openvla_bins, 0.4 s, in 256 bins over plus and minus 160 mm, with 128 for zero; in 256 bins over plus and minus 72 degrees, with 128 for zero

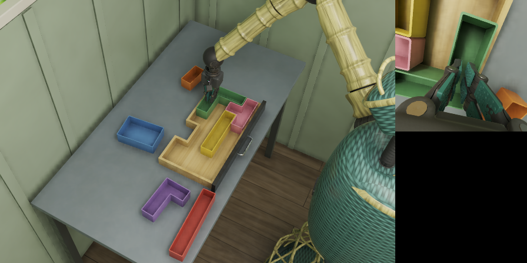R 60 -157 1995, -2 60 80, -88 -39 28, 10. Camera 1553, 2 -61 -80

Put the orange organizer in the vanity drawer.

114 78 108 128 131 132 23
